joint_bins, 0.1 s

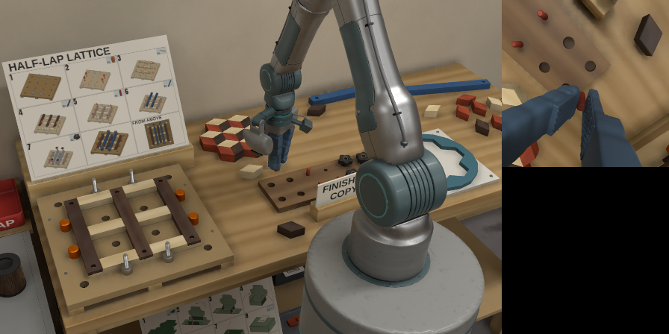R joints -3 31 124 0 25 -28, 468 24 120, -1 0 -100, -51 86 0, 9. Torso joints 298. Base. Camera -657 631 1077, 72 -34 -60, -41 -91 2

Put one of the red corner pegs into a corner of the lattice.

115 128 129 128 127 141 23 128 128 128 128
